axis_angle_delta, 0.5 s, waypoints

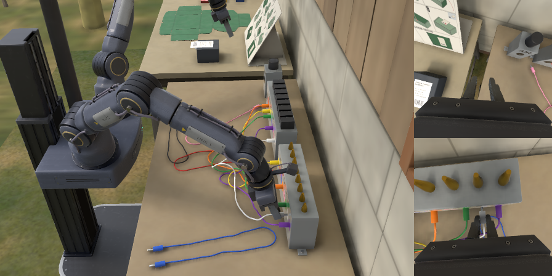R 640 -436 879, 34 0 -94, 0 -100 0, 12. L 527 497 1030, 34 6 -94, 18 -98 0, 27. Base. Camera 509 -1261 1741, -5 81 -59, 100 3 -4

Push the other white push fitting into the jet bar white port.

right position: 2.7 0.0 0.4; rotation: -0.02 -1.00 -0.07 3.9; gripper: 0.0
left position: -0.1 0.0 0.0; rotation: 0.18 0.06 -0.98 0.2
base: -0.1 0.0 -0.1
